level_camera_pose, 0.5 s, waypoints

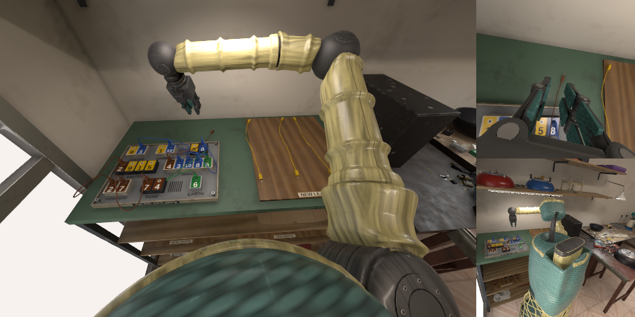R -192 339 632, 10 89 44, 99 -5 -13, 26. Base. Head -22 46. Camera 524, 0 72 69, 100 0 0
R452585408510589544599495487026 B500500500 E500500

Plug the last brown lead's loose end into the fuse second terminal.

R462605421516567573598500479026 E501500
